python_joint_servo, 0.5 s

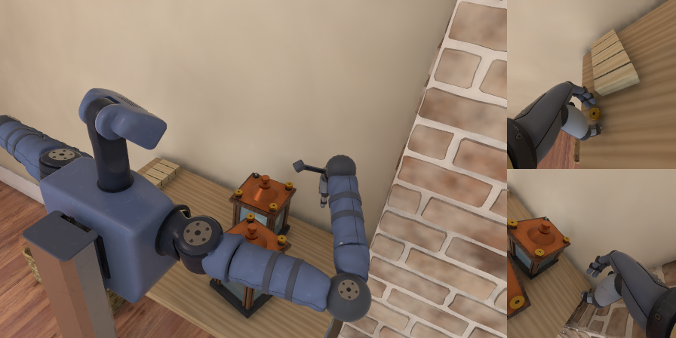R joints 106 86 -86 115 92 -68 11, 476 -365 1203, 5 2 -100, 94 34 6, 37, tips 15 21 125, 23 72 125, 6 73 125, -10 40 66, -21 39 59. L joints 78 82 -124 111 11 -38 98, 437 442 859, 5 1 -100, -96 -29 -5, 40, tips 15 -19 124, 24 -75 126, 6 -74 125, -10 -41 66, -21 -40 59. Torso joints 782. Base. Camera -450 -606 1994, 71 36 -61, 51 -86 7
right.servo_j([1.850, 1.504, -1.498, 2.015, 1.610, -1.188, 0.199])
right.gripper.move(0.037)
right.move_thumb(0.015, 0.021, 0.125)
right.move_index(0.023, 0.072, 0.125)
right.move_middle(0.006, 0.073, 0.125)
right.move_ring(-0.010, 0.040, 0.066)
right.move_little(-0.021, 0.039, 0.059)
left.servo_j([1.361, 1.429, -2.157, 1.932, 0.187, -0.663, 1.709])
left.gripper.move(0.040)
left.move_thumb(0.015, -0.019, 0.124)
left.move_index(0.024, -0.075, 0.126)
left.move_middle(0.006, -0.074, 0.125)
left.move_ring(-0.010, -0.041, 0.066)
left.move_little(-0.021, -0.040, 0.059)
torso.move(0.782)
base.move(0.000, 0.000, 0.000)

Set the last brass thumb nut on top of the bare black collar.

right.move_thumb(0.015, 0.020, 0.125)
right.move_index(0.023, 0.073, 0.125)
left.servo_j([1.353, 1.424, -2.157, 1.928, 0.176, -0.662, 1.722])
left.gripper.move(0.039)
left.move_thumb(0.015, -0.022, 0.124)
left.move_index(0.024, -0.072, 0.126)
left.move_middle(0.006, -0.072, 0.125)
